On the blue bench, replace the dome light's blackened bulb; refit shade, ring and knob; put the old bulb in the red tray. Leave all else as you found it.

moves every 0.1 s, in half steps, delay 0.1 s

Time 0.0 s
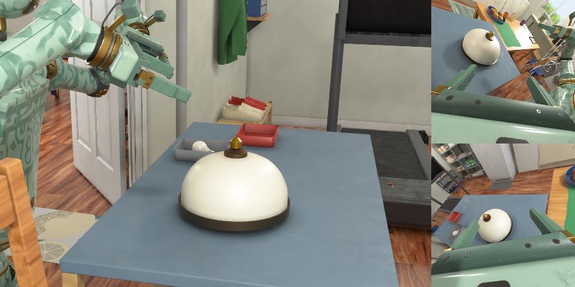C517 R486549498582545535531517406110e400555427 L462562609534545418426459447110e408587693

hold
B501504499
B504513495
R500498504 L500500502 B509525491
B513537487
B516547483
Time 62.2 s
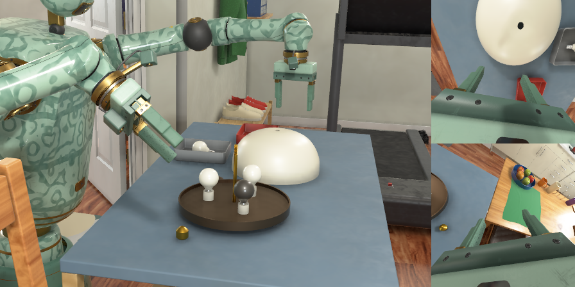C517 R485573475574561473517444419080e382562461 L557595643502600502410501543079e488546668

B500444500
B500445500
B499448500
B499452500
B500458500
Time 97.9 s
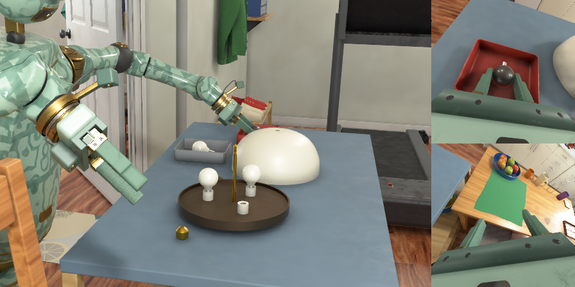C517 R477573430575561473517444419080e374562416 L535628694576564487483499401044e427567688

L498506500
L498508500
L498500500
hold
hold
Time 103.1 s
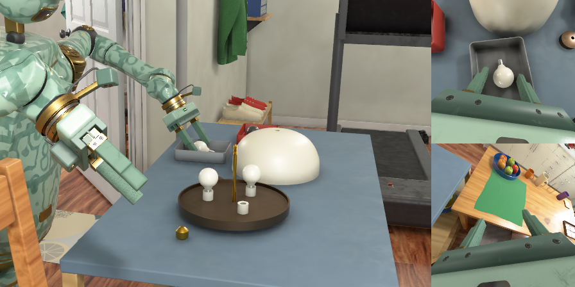C517 R477573430575561473517444419080e374562416 L492627649554581478450510414062e402555691

L498510500
L498502500502500500479
hold
hold
hold
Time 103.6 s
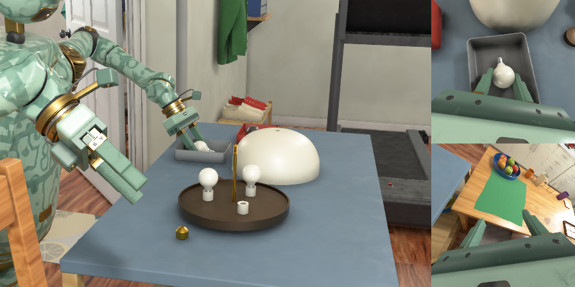C517 R477573430575561473517444419080e374562416 L492629649555581479450511414042e403556691

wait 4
L500472500
L501444496500502500500
L505428483502504500500
L511424468506506499500
L520430446512510498500
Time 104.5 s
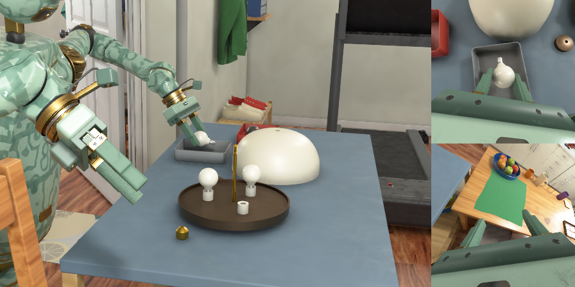C517 R477573430575561473517444419080e374562416 L493620648554581479449512415042e401554691

L529440427516514497500
L533448414518516497500
L534452409518518497500
L536454409518518497500
L536454409518518497500e627540455
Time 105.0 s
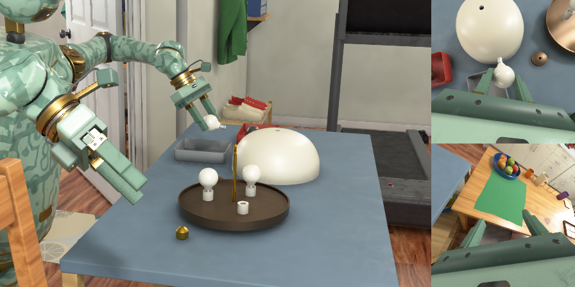C517 R477573430574561473517444419080e374562416 L501604629554583483439524425042e420561690

L534454409520518499500e628526441
L534452409520518499500e621508432
L534454409520518499500e611490422
L532454410520518499500
L532454410520520499500
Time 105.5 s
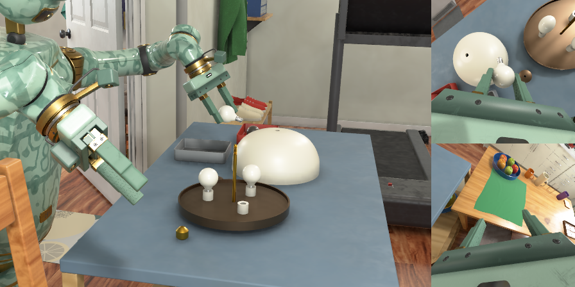C517 R477573430574561473517444419080e374562416 L511591604552585489428537441042e454566674

L532456408522522499500
L532458408526524500500
L528460406530528499500e550432397
L525462405535532501500e537422391
L523468405539538504500
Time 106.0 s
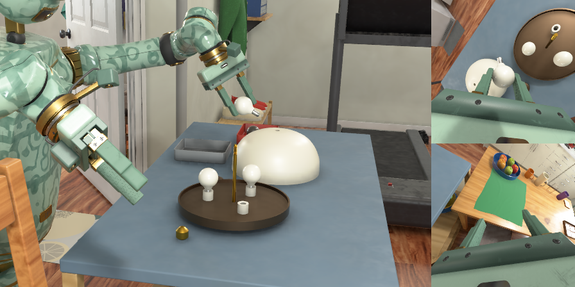C517 R477574430574561473517444419080e374562416 L520580580550586498418547468042e473552648

L517476406546544507500
L512486411552548508500
L502498423555550512500
L494506436555552515500
L490516449556552519500
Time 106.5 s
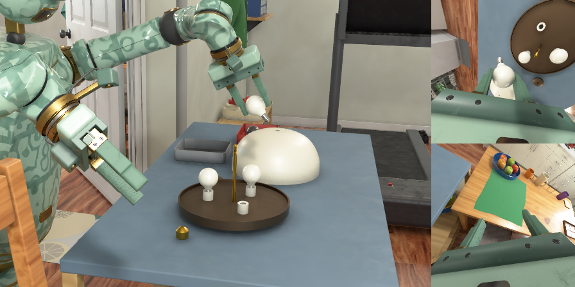C517 R477574430574561473517444419080e374562416 L525575556546587518412542524042e477535615

L485522458554550522500
L482524462555548526500
L482526462553548528500
L482540464549546531500
L483552468545540529500e481540420
